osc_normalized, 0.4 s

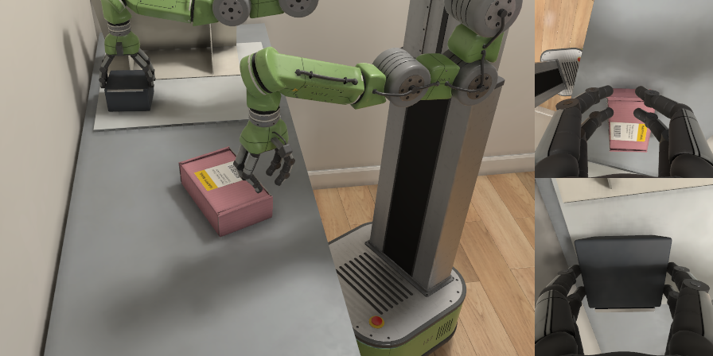R 545 -576 84, 0 0 -100, -84 55 0, 118, tips 18 -67 148, 18 67 148, -18 67 148, -18 -67 148. L 539 89 166, 0 -1 -100, 100 -10 0, 30, tips 19 23 146, 18 -23 146, -18 -23 146, -18 23 146. Base. Camera 1112 910 987, -45 -63 -63, -82 58 0

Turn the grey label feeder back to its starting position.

[-0.001, 0.000, 0.011, 0.000, 0.000, 0.000, -0.56, 0.000, 0.179, 0.009, 0.000, -0.258, -0.005, 0.000, -0.266, -0.011, 0.000, 0.262, -0.011, 0.000, 0.000, 0.000, 0.000, 0.000, 0.000, 0.52, 0.000, 0.000, 0.000, 0.000, 0.000, 0.000, 0.000, 0.000, 0.000, 0.000, 0.000, 0.000, 0.000, 0.000, 0.000]
